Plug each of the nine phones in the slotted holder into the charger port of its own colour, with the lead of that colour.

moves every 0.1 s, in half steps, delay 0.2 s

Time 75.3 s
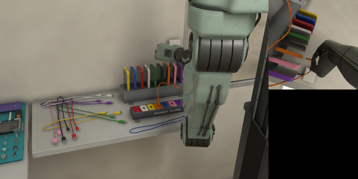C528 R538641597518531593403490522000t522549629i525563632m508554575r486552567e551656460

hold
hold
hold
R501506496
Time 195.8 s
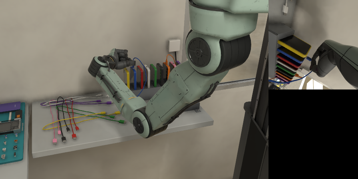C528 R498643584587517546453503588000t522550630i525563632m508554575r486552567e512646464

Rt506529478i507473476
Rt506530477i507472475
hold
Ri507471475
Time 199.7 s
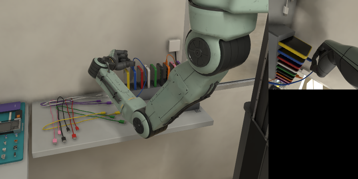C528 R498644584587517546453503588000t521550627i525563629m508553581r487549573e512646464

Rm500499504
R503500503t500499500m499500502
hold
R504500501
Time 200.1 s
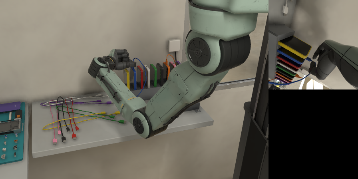C528 R498644584587517546453503588003t522540629i524572631m508552588r487548580e512646464

R504500501
hold
hold
Rt500501500
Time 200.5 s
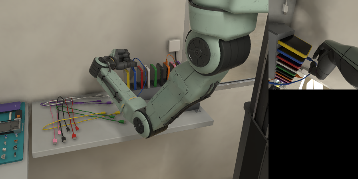C528 R499644585587517546453503588003t522540629i524572631m507552589r487548580e513646464

Rt500504500i500496500
Rt500505500i500495500
Ri500495500
Rt500504500i500495500
Rt500503500i501495500
Rt500503500i501495500
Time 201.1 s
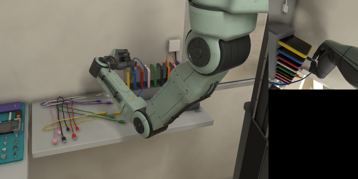C528 R498644585587517546453503588000t522544629i524568631m507552589r487548580e513646464

Rt500504500i501495499
Rt500504499i500494498
Rt500505499
Rt500502499i500498499
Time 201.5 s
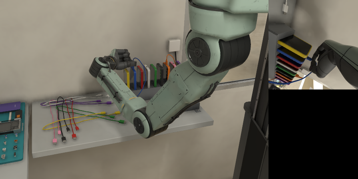C528 R498644585587517546453503588000t522547629i525564632m507552589r487548580e513646464

Rt502514492i503487492m500500498r500501497
Rt504522485i505479485m501500496r500500496
Rt503518489i504483489
Rt502515491i503485490m500500496r500500496
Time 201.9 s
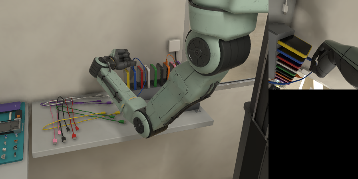C528 R498644585587517546453503588000t522548630i525563631m508552589r487548580e513646464

Rm500500496
Rm500500496r500500497
Rm500500496r500501497
Rm500500496r500501497
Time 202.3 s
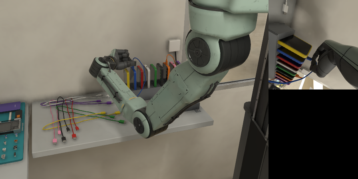C528 R498644585587517546453503588000t522549629i526562631m508552584r487548574e513646464

Rr500501497
R501502499m500500497r500501497
R501504499m500501497r500501497
R501508499t503515491
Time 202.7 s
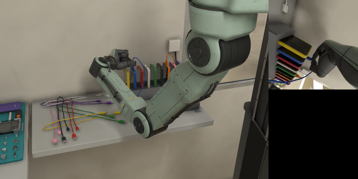C528 R498644585587517546453503588000t522549629i526562631m508552579r487549571e513646464

R503512500t503518489i503482488m500501499r500502498
R503516500t504521486i504480485
R500518500t505524484i505477483
R500518500t506526481i506475479
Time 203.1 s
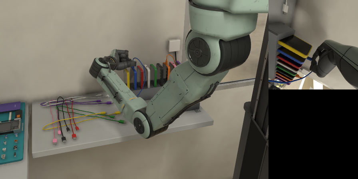C528 R499644584587517546453502588000t522549629i526562631m508553576r487551568e513647464

Rt507529479i507473477
Rt507529478
hold
hold
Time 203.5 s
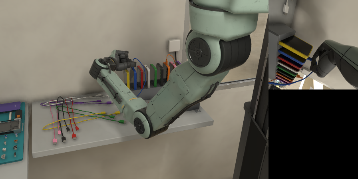C528 R499645584587517546453502588000t521550629i525563631m508554576r487552567e513647464

R501508499t506528480i507473478r500500501
R501502499500500500500t504517487i504483486m500500502r500498504
R501500501t502500497i501501496m500499505r500498506
R500498500t501489500i499511499m500500509r500496509
R499496499t501488501i498513500m500500507r500497508
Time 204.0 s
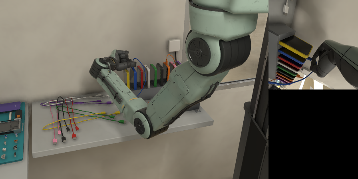C528 R499644584587518546453501588000t521550629i525563631m508554576r487552568e513647464

R496494499t501488502i498512502m500500508r500499506
R488488495t500496501i499504501m500499506r500500503
R480484490i500499500r500501502
R468478485499502504500i500498500
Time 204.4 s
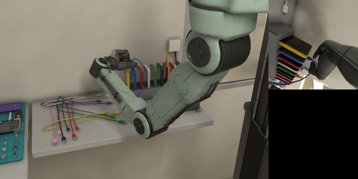C528 R498644584587518546453502588006t523538629i524575630m508553585r487548578e513647464

R458472481497504513500t500501500
R449470479494506522500
R448474480492508530500
R450486485490512542500
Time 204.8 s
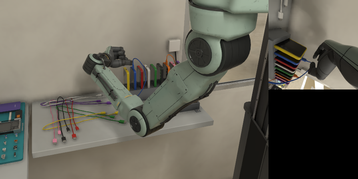C528 R491639581587522545454501589006t522538629i524575630m508552590r487549580e509644464

R457502488487514550500
R464522492485514556500
R473540495485516559500
R479556497485516559500
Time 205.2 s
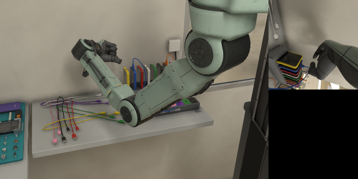C528 R480638577579550535462494592006t522538629i524575631m508552590r487549580e501637469

R481570497485516559500
R481574497484516560500
R483574498484514560500
R483574498486514557500
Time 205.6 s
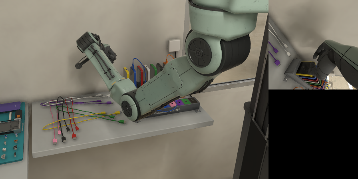C528 R473651575552583519477491597006t522538629i524575631m508552590r487549580e503636473

R484572497488514556500
R487568497490512547500
R490562496492510539500
R491552498493506529500
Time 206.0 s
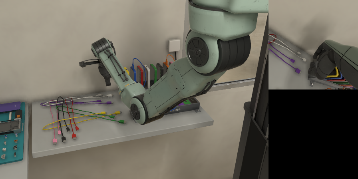C528 R467669574512599505492496600006t522538629i524575631m508552590r487549580e511640473

R496540499495504517500
R499526499499502510500
R499516499
hold
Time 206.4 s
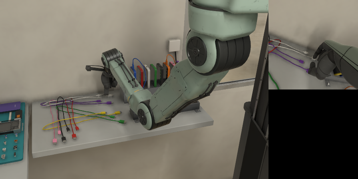C528 R464680573490599499498500600006t522538629i524575631m508552590r487549580e517644471

hold
hold
R489506498
R473514497
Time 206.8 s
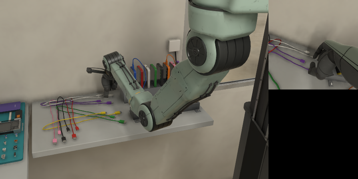C528 R464682573488599500498500600006t522538629i524575631m508552590r487549580e517644470

R457520497
R447524496
R452524494
R461524495
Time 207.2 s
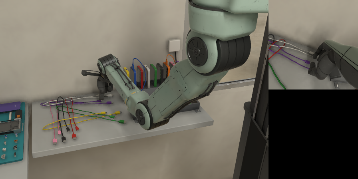C528 R457686573488599500498500600006t522538629i524575631m508552590r487549580e515643470

R480522498
R494516500500498500500
R500512506
R500508508
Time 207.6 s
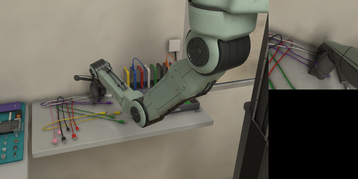C528 R450691572488599500498500600006t522538629i524575631m508552590r487549580e510641471

R500506506
Rt500499500i500499500
Rt500503498i501496498m500500498r500500498
Rt500507497i501493497m500499496r500500496
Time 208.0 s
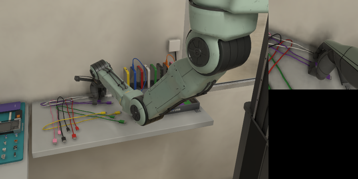C528 R450692573488599499497500600006t522538629i524574630m508552590r487549580e510640472

Rt501511495i502489495
Rt502519491i503483491m500500496r500500496
Rt504525486i505478486m500500496r500500497
Rt499495504i498503504m500501504r500500504
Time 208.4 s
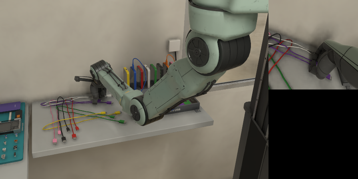C528 R450692573488599499497500600000t523546625i525566627m508551586r487549576e510640472

Rt500507498i499492498m500501503r500500503
Rt502518489i503481489m500501500r500501499
R500500500t504525484i505476483m500500496r500500496
Rt504526483i505476482
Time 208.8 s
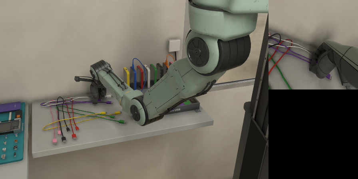C528 R450692574488599500497500600000t523547626i526564628m508552587r487549578e510640472

Rt504527482i505476482m500500496r500500497
Ri506475481m500500496r500501497
Rt505527481i506474480r500501497
Rt505528480m500500496r500501497
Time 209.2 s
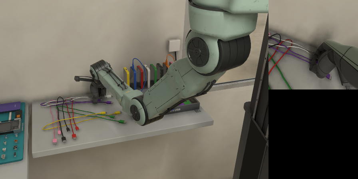C528 R450692574488599499497500600000t523548628i525563629m508552582r487549573e510640472

R500504500i506474479r500501497
Rt505529479m500501497r500501497
Ri506473478r500501498
Rm500502498r500501499
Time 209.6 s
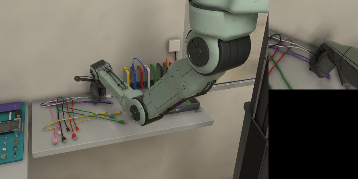C528 R450692574488599500497500600000t523548628i525562630m508552578r487550569e510640472

hold
R500500500
R500492500t505530478
R500478500t505529479
R500468500t505526481i506475480
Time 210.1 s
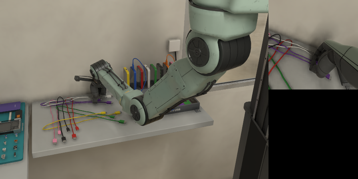C528 R450692574488599499497500600000t523548629i525562631m508554575r487551568e510640472

R500476500t505527480
R500490500t505528480i506474479
R500498500t505528479i506474478
Rt505529478
